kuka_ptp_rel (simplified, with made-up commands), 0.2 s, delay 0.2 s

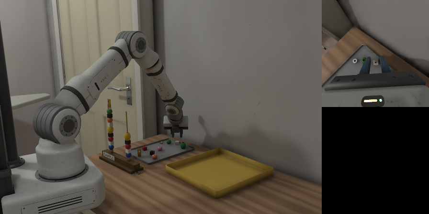R joints -22 53 91 79 20 74, 680 334 56, 33 50 -80, 83 -56 0, 27. Torso joints 511. Base. Camera -159 -1109 614, 45 86 -24, 88 -47 -3

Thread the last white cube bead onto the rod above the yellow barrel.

PTP_REL {A1 -0.03, A2 0.81, A3 -0.06, A4 2.19, A5 -0.10, A6 -2.30}
